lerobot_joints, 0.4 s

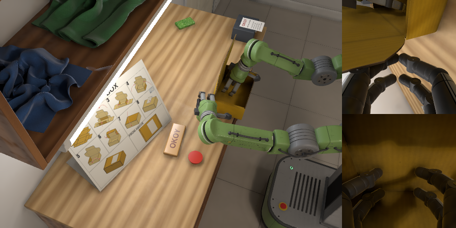R joints -19 9 44 63 38 -122 -33, 600 -33 883, 29 2 -96, -6 100 1, 46, tips 19 -31 146, 18 31 146, -18 31 147, -18 -31 146. L joints 18 15 47 39 99 -111 -51, 661 155 975, 36 -82 -44, -1 47 -88, 0, tips 18 6 147, 18 -8 147, -18 -11 146, -18 8 147. Torso joints 680. Base. Camera 472 966 1999, 22 -55 -81, -92 -38 0
{"right_j1.pos": -19.5, "right_j2.pos": 8.8, "right_j3.pos": 43.9, "right_j4.pos": 62.6, "right_j5.pos": 37.9, "right_j6.pos": -122.2, "right_j7.pos": -32.9, "right_grip.pos": 36, "right_thumb_x.pos": 18.6, "right_thumb_y.pos": -30.9, "right_thumb_z.pos": 146.4, "right_index_x.pos": 18.4, "right_index_y.pos": 31.1, "right_index_z.pos": 146.4, "right_middle_x.pos": -18.4, "right_middle_y.pos": 30.7, "right_middle_z.pos": 147.0, "right_ring_x.pos": -18.4, "right_ring_y.pos": -30.7, "right_ring_z.pos": 146.5, "left_j1.pos": 18.4, "left_j2.pos": 15.4, "left_j3.pos": 47.5, "left_j4.pos": 39.1, "left_j5.pos": 99.1, "left_j6.pos": -110.6, "left_j7.pos": -51.4, "left_grip.pos": 0, "left_thumb_x.pos": 18.2, "left_thumb_y.pos": 6.2, "left_thumb_z.pos": 146.9, "left_index_x.pos": 18.4, "left_index_y.pos": -7.7, "left_index_z.pos": 147.2, "left_middle_x.pos": -18.4, "left_middle_y.pos": -11.0, "left_middle_z.pos": 146.4, "left_ring_x.pos": -18.4, "left_ring_y.pos": 7.7, "left_ring_z.pos": 146.6, "t1.pos": 679.6, "forward.pos": 0.0, "left.pos": 0.0, "turn_left.pos": 0.0}

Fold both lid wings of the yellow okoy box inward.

{"right_j1.pos": -19.4, "right_j2.pos": 8.4, "right_j3.pos": 42.5, "right_j4.pos": 62.9, "right_j5.pos": 36.3, "right_j6.pos": -120.4, "right_j7.pos": -34.3, "right_grip.pos": 22, "right_thumb_x.pos": 18.7, "right_thumb_y.pos": -27.7, "right_thumb_z.pos": 146.3, "right_index_x.pos": 18.4, "right_index_y.pos": 22.2, "right_index_z.pos": 145.9, "right_middle_x.pos": -18.4, "right_middle_y.pos": 31.0, "right_middle_z.pos": 147.0, "right_ring_x.pos": -18.4, "right_ring_y.pos": -31.3, "right_ring_z.pos": 147.0, "left_j1.pos": 16.2, "left_j2.pos": 3.0, "left_j3.pos": 57.2, "left_j4.pos": 44.9, "left_j5.pos": 104.6, "left_j6.pos": -120.0, "left_j7.pos": -42.4, "left_grip.pos": 0, "left_thumb_x.pos": 18.2, "left_thumb_y.pos": 3.6, "left_thumb_z.pos": 146.5, "left_index_x.pos": 18.4, "left_index_y.pos": -4.9, "left_index_z.pos": 146.8, "left_middle_x.pos": -18.4, "left_middle_y.pos": -4.1, "left_middle_z.pos": 146.6, "left_ring_x.pos": -18.4, "left_ring_y.pos": 4.1, "left_ring_z.pos": 146.6, "t1.pos": 678.9, "forward.pos": 0.0, "left.pos": 0.1, "turn_left.pos": 0.0}
